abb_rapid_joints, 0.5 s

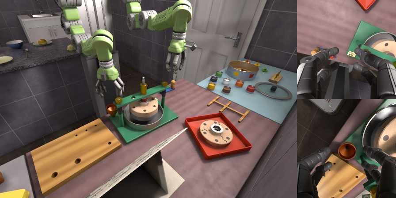R joints 4 -25 78 57 58 -144 14, 466 -222 157, 0 0 -100, 77 63 0, 66, tips 18 -41 147, 18 41 147, -18 41 146, -18 -41 147. L joints -12 21 69 20 124 142 -119, 598 89 251, 0 1 -100, 25 -97 -1, 31, tips 18 24 147, 18 -24 147, -18 -24 147, -18 24 147. Torso joints 821. Base. Camera 1062 -489 590, -61 52 -59, 65 76 1
T_ROB_R: MoveAbsJ [3.8,-24.6,78.5,57.0,57.5,-144.4,14.2], vmax, fine, tool0;
T_ROB_R: g_MoveTo 66.3;
T_ROB_R: Set_thumb [18.0,-40.9,147.0];
T_ROB_R: Set_index [18.4,41.4,146.7];
T_ROB_R: Set_middle [-18.4,41.0,146.5];
T_ROB_R: Set_ring [-18.4,-41.1,146.7];
T_ROB_L: MoveAbsJ [-11.9,20.7,69.0,20.0,124.3,141.9,-119.3], vmax, fine, tool0;
T_ROB_L: g_MoveTo 31.3;
T_ROB_L: Set_thumb [18.3,23.6,146.7];
T_ROB_L: Set_index [18.4,-23.7,146.7];
T_ROB_L: Set_middle [-18.4,-23.8,146.6];
T_ROB_L: Set_ring [-18.4,23.9,146.6];
Set_torso [821.0];
Set_base [0.0,0.0,0.0];

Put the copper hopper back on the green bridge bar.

T_ROB_R: MoveAbsJ [5.3,-17.4,63.7,62.2,53.2,-139.2,-17.0], vmax, fine, tool0;
T_ROB_R: g_MoveTo 66.7;
T_ROB_R: Set_thumb [18.0,-41.1,147.0];
T_ROB_R: Set_index [18.4,41.7,146.8];
T_ROB_R: Set_middle [-18.4,41.4,146.5];
T_ROB_R: Set_ring [-18.4,-41.4,146.8];
T_ROB_L: MoveAbsJ [-11.9,20.5,69.2,20.1,124.2,142.1,-118.9], vmax, fine, tool0;
T_ROB_L: Set_thumb [18.1,24.0,146.7];
T_ROB_L: Set_index [18.4,-23.6,146.7];
T_ROB_L: Set_middle [-18.4,-24.1,146.5];
T_ROB_L: Set_ring [-18.4,24.0,146.8];
Set_base [0.1,0.0,0.0];
